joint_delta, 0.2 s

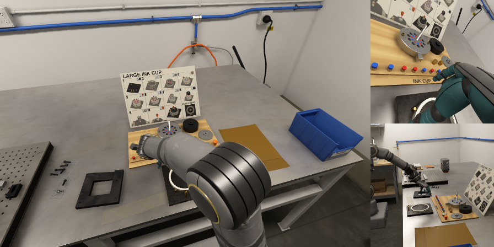R joints -44 11 -20 118 -46 42 104, 471 90 99, 7 7 -100, 70 -72 0, 56, tips 13 -8 104, 13 85 105, 6 36 63. Torso joints 579. Base. Camera 21 136 660, 73 -21 -65, -27 -96 0

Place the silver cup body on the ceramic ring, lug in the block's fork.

R527491497479521470427480t500514500i500489500m500500500 B500500500
